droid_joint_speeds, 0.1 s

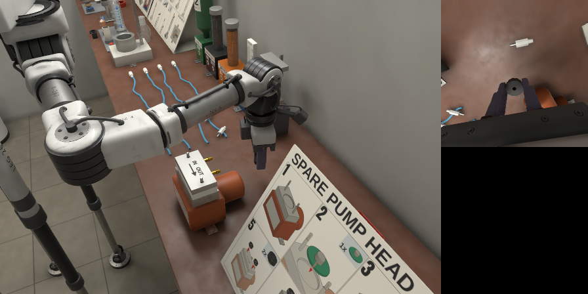R joints 71 87 -90 105 88 -91 -146, 708 -157 75, 0 1 -100, 0 -100 -1, 28. Torso joints 629. Base. Camera 601 -773 662, 2 75 -66, 100 -7 -5

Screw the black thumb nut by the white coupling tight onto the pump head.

[0.40, 0.17, 0.35, 0.26, 0.29, -0.28, -0.12, 0.82, 0.000, 0.000, 0.000, 0.00]
